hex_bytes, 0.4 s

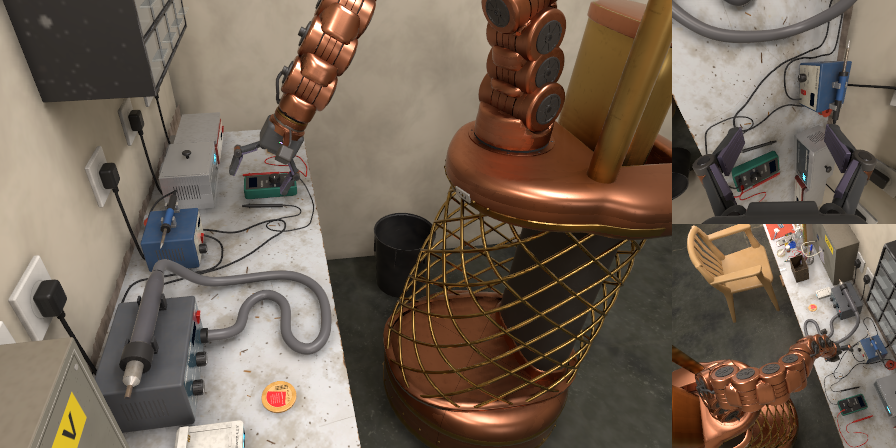R -158 491 800, -49 87 -7, -86 -50 -12, 96. Camera 645, 0 60 80, 100 1 0

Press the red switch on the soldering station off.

done
